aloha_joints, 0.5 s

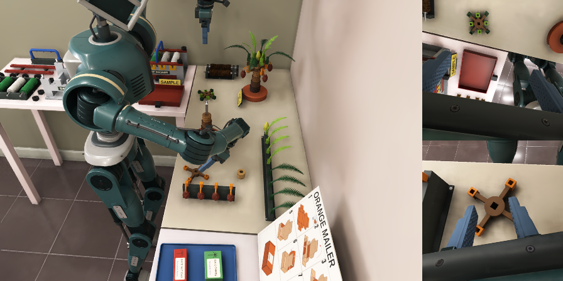R joints 74 14 -107 75 -69 99 -136, 330 -86 911, -67 -22 -71, -31 95 0, 45. L joints 15 114 -1 118 118 -92 25, 315 400 1211, 0 0 -100, 0 -100 0, 110. Torso joints 497. Base. Camera 429 -978 1823, -5 75 -66, 100 7 0
[0.263, 1.998, -0.012, 2.062, 2.060, -1.600, 0.441, 1.00, 1.290, 0.236, -1.864, 1.316, -1.200, 1.721, -2.370, 0.41, 0.497, 0.000, 0.000, 0.000]

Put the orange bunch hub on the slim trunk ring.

[0.262, 1.998, -0.012, 2.063, 2.060, -1.600, 0.442, 1.00, 1.266, 0.239, -1.875, 1.314, -1.219, 1.699, -2.373, 0.41, 0.497, 0.000, 0.000, 0.000]
